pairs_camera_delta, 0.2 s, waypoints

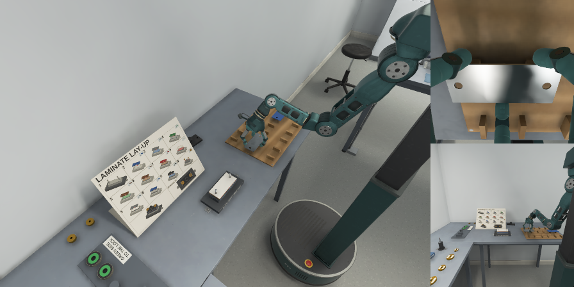R 199 -16 1266, 1 70 72, 92 -29 27, 76, tips 0 -46 152, 40 23 152, -41 24 152. Base. Camera 934, -1 -69 -72

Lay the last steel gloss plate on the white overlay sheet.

position x=-11 y=-9 z=-33 rotation rx=+0.9 ry=-2.5 rz=+2.4 grip=-15 thumb thumb_x=+0 thumb_y=+3 thumb_z=+0 index index_x=-3 index_y=-2 index_z=-1 middle middle_x=+9 middle_y=-5 middle_z=-1 | base forward=+0 left=+0 turn_left=+0.0
